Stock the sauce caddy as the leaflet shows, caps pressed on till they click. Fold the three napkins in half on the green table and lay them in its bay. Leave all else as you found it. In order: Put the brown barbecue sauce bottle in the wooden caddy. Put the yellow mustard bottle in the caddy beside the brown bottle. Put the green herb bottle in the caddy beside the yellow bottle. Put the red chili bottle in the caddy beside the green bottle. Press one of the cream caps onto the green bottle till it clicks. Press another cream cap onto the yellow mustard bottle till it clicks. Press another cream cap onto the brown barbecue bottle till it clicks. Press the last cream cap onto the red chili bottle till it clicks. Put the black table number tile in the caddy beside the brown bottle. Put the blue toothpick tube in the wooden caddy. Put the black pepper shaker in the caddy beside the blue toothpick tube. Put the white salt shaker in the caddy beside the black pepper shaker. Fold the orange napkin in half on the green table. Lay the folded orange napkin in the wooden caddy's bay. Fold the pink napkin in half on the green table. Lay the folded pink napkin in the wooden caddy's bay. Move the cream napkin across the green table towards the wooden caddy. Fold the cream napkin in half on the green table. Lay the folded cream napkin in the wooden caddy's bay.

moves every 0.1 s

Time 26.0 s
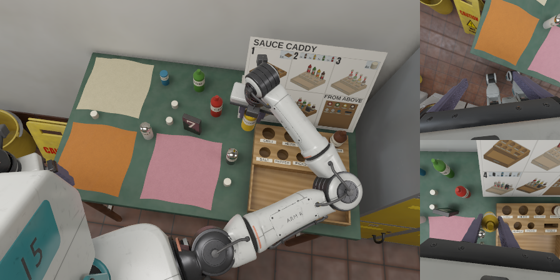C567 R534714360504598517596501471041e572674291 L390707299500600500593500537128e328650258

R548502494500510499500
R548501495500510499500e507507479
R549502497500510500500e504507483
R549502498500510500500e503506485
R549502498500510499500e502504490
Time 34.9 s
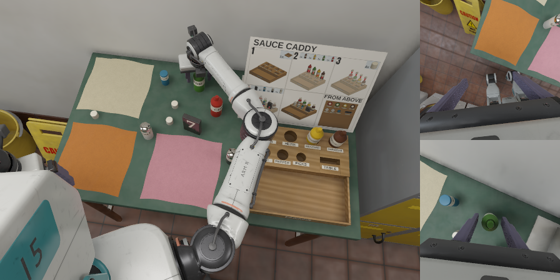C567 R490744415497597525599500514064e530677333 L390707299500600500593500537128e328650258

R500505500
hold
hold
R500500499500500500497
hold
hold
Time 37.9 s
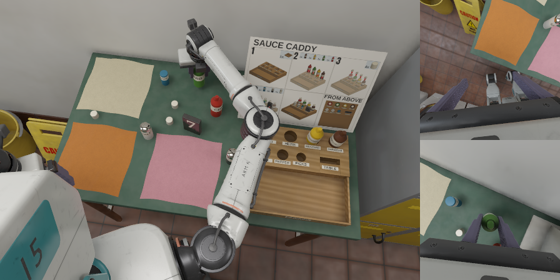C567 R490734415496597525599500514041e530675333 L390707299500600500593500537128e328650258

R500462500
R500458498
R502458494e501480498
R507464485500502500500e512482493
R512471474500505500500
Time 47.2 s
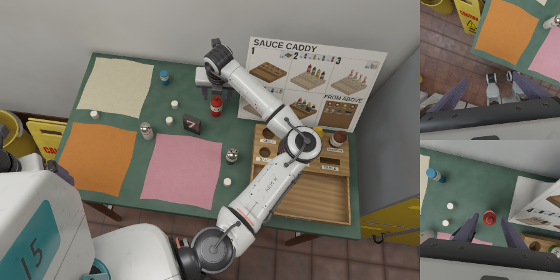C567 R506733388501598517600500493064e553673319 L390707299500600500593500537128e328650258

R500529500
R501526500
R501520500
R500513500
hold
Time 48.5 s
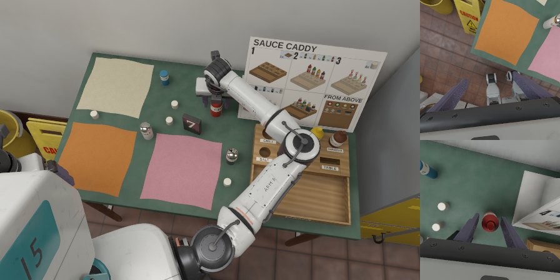C567 R506744388501598518600500493058e553676318 L390707299500600500593500537128e328650258

hold
R500500500500500500497
hold
R500500500500500500497
hold
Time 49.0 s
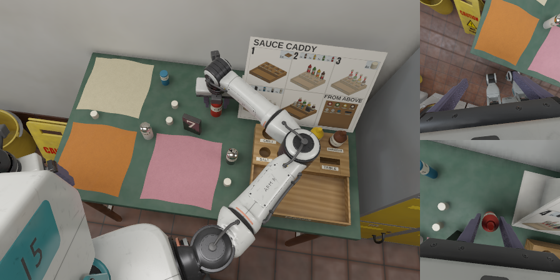C567 R506744388501598518600500493052e553676318 L390707299500600500593500537128e328650258

R500500500500500500497
hold
R500500500500500500497
hold
R500500500500500500497
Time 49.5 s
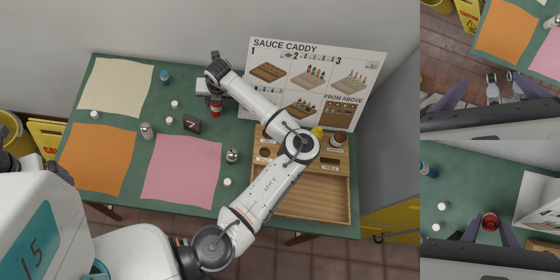C567 R506744388501598518600500493043e553676318 L390707299500600500593500537128e328650258

hold
R500500500500500500497
hold
R500500500500500500497
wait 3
R500494500
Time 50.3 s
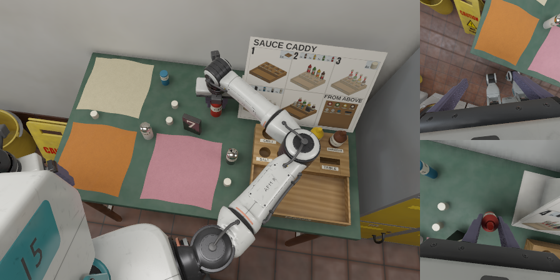C567 R506744388502598518600500493041e553676318 L390707299500600500593500537128e328650258

R500488500
R500479500
R500472500
R503466498500501500500
R507464496499502500500
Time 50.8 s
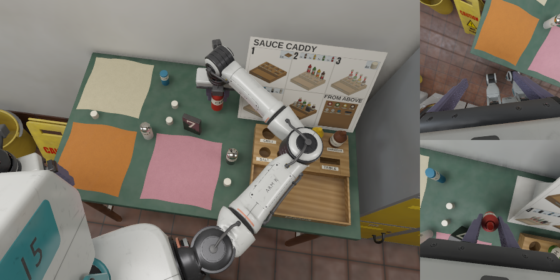C567 R507730387502598518600500492041e554673318 L390707299500600500593500537128e328650258

R519469489499505500500
R531478482500509500500
R538488478500511500500
R541495476500511500500
R541499476500511500500
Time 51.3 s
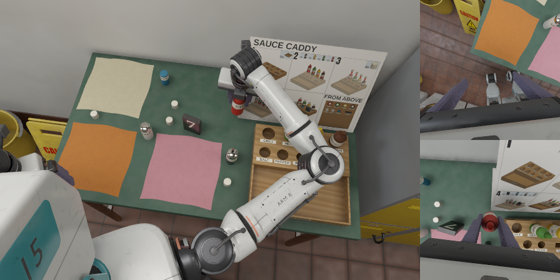C567 R526721376504598518597500474041e564672307 L390707299500600500593500537128e328650258

R542499475499511500500
R542499475499511500500
R540500476500512500500
R537504478500511499500
R531508482499509499500
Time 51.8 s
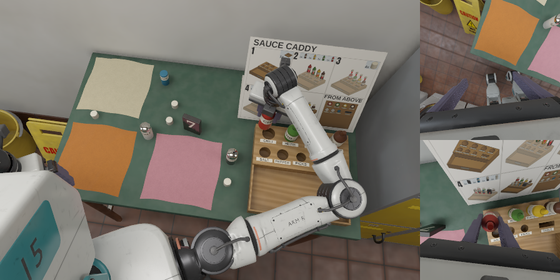C567 R548722364508598516589500455041e573675289 L390707299500600500593500537128e328650258

R519515489499505500500
R508520495
R502518498
R501512500
R500505500500501500500
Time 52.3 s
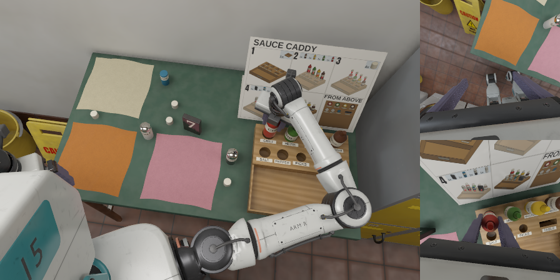C567 R552731361509598515588500452041e575675283 L390707299500600500593500537128e328650258

hold
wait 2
R500500501
R500501501
R500502500
R500502500
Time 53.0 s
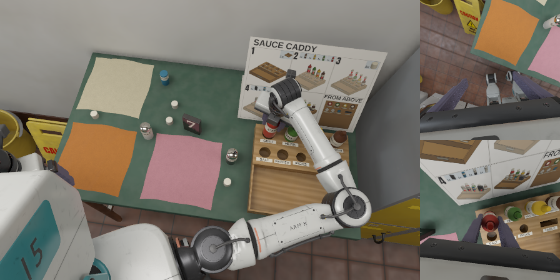C567 R551731362509598515587500451041e575675283 L390707299500600500593500537128e328650258

R500504500e500504500 Le500499500
R500505500
R499504500
R500505499
R500505500
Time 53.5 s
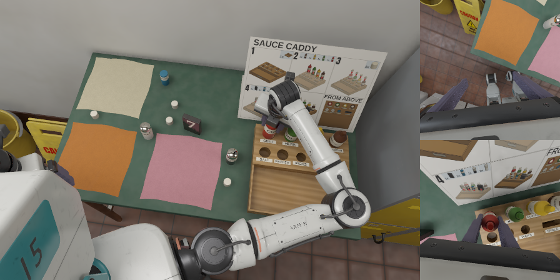C567 R551734362509598515587500451041e575676283 L390707299500600500593500537128e328649258

R500505500
R500505500
R500505500
R500505500
R500505500
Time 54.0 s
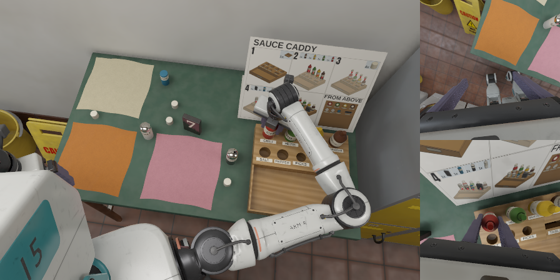C567 R551737362509598515587500451041e575676283 L390707299500600500593500537128e328649258

R500505500
R500505499
R500504499
R499503500
R499503501
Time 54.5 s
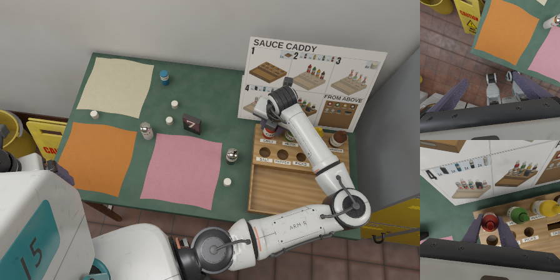C567 R551740361509598515587500451041e576676282 L390707299500600500593500537128e328649258

R500503500
R500503500
R500503500
R500505500
R500506500
R500500500
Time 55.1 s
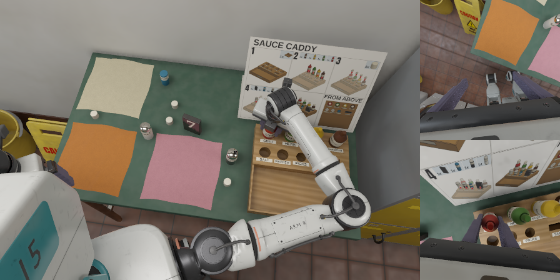C567 R551741362509598516587500451041e576676282 L390707299500600500593500537128e328649258

hold
hold
hold
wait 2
R500501500500500500523
hold
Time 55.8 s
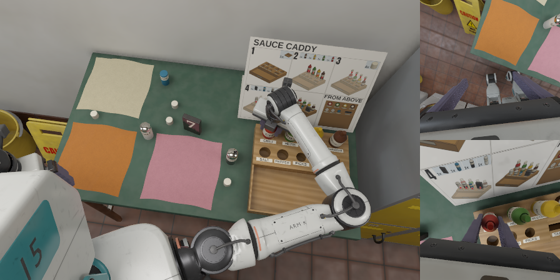C567 R551741362509598515587500451041e576676282 L390707299500600500593500537128e328649258

hold
hold
hold
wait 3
R500494500
R500487500
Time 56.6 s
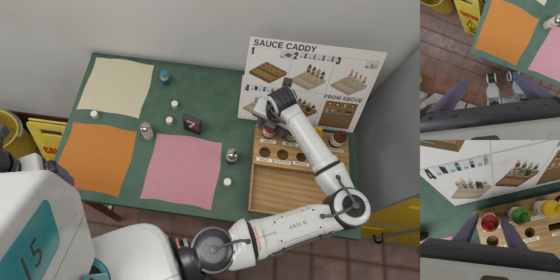C567 R551740362509598515587500451064e575676282 L390707299500600500593500537128e328649258

R500479500
R500473500
R498468500500499500500
R494465501499498500497
R481471504498493500500
